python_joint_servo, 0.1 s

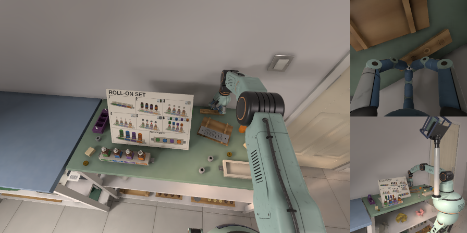R joints -2 71 43 0 60 -22, 691 22 839, 3 0 -100, 92 40 3, 11, tips 0 -13 132, 13 8 131, -10 6 132. Torso joints 316. Base. Camera 44 218 1562, 62 7 -78, 11 -99 0
arm.servo_j([-0.031, 1.236, 0.757, 0.001, 1.041, -0.379])
arm.gripper.move(0.011)
arm.move_thumb(0.000, -0.013, 0.132)
arm.move_index(0.013, 0.008, 0.131)
arm.move_middle(-0.010, 0.006, 0.132)
torso.move(0.316)
base.move(0.000, 0.000, 0.000)

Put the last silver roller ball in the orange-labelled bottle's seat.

arm.servo_j([-0.031, 1.234, 0.755, 0.001, 1.047, -0.378])
arm.gripper.move(0.007)
arm.move_thumb(0.000, -0.012, 0.131)
arm.move_index(0.011, 0.006, 0.130)
arm.move_middle(-0.009, 0.006, 0.131)
